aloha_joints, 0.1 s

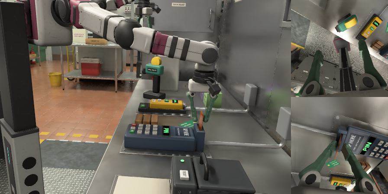R joints 2 75 41 -101 80 -92, 285 -638 111, 1 0 -100, -71 71 0, 16. L joints 97 -3 26 -160 115 -150, 523 -63 355, 0 0 -100, 0 -100 0, 100. Torso joints 904. Camera -362 -1099 397, 64 72 -28, 76 -65 3
[1.693, -0.058, 0.452, -2.784, 2.002, -2.611, 1.00, 0.040, 1.305, 0.713, -1.770, 1.392, -1.607, 0.16, 0.904]

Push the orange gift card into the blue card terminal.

[1.693, -0.058, 0.450, -2.784, 2.001, -2.611, 1.00, 0.039, 1.306, 0.712, -1.768, 1.392, -1.609, 0.16, 0.904]
